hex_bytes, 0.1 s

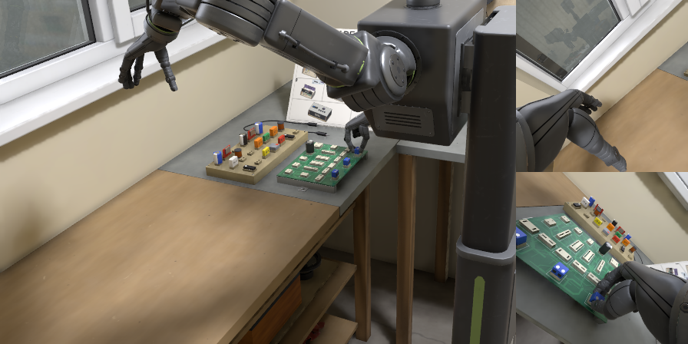R 214 753 1617, 0 100 -1, -84 0 54, 7, tips 13 28 104, 20 48 106, 8 48 104, -9 36 48, -18 35 43. L -239 380 1190, 0 100 0, 86 0 -51, 81, tips 13 10 103, 18 -89 104, 3 -90 105, -11 -90 102, -24 -88 86. Base. Camera 796, -4 44 90, 100 9 0

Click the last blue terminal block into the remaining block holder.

800800800800800800FFF7E774184D81A85A82781A85A827800800800800800800800800800800800800000800800800800800800800800800800800800800800800800800800
